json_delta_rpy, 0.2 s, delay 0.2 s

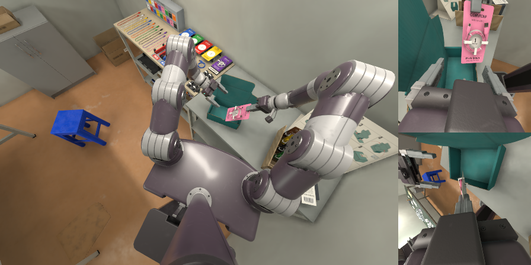R 462 -79 250, 2 61 -79, 25 -77 -59, 0. L 493 89 212, -3 -83 -55, -98 13 -13, 94. Base. Camera -4 22 892, 33 14 -93, 39 -92 0

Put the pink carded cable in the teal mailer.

{"right": {"position": {"x": 14.4, "y": 15.3, "z": -3.6}, "rotation": {"roll": 2.7, "pitch": 1.7, "yaw": -5.1}}}
